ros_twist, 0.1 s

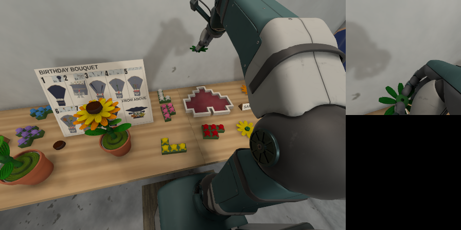R 548 -63 294, 33 34 -88, 73 -69 0, 7, tips 18 30 107, 18 61 108, 6 44 71. Base. Head -12 49. Camera 17 157 507, 65 -13 -75, -20 -98 0

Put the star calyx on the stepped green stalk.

twist: {linear: {x: 0.046, y: 0.238, z: 0.035}, angular: {x: 0.00, y: 0.02, z: 0.49}}
gripper: {position: 0.005}
thumb: {thumb_x: 0.000, thumb_y: 0.000, thumb_z: 0.000}
index: {index_x: 0.000, index_y: 0.000, index_z: 0.000}
middle: {middle_x: 0.000, middle_y: 0.000, middle_z: 0.000}
cmd_vel: {linear: {x: 0.000, y: 0.000}, angular: {z: 0.00}}
head: {pan: 0.00, tilt: 0.00}
